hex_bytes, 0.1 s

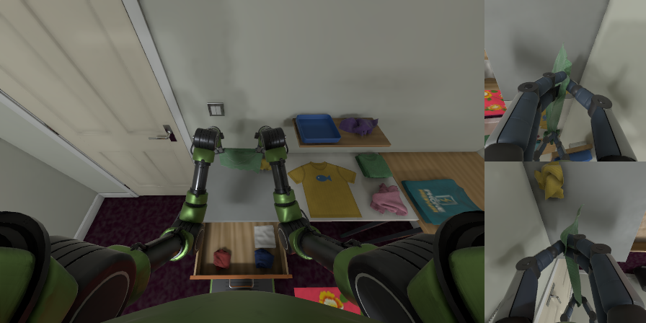R 86 630 520, -13 96 23, -7 23 -97, 0, tips 0 -7 146, 12 4 147, -12 3 147. L -109 631 518, 12 96 24, -10 -22 97, 0, tips 0 5 147, 12 -6 148, -12 -5 148. Base. Head 0 55. Camera 1760, 0 82 57, 100 0 0

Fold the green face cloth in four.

80D88E7FB7F0801801FFA80080080080080080080080080081376C7F88128027FEFFF800800800800800800800800800800800800800800
